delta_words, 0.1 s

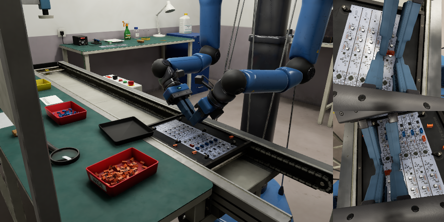R 90 379 917, 50 64 -58, -76 0 -65, 13. L 108 387 896, -42 76 49, 76 -1 65, 21. Base. Camera 1215, 0 37 93, 100 0 0

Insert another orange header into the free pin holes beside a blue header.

R close 13 L right 0 close 21 B500500500
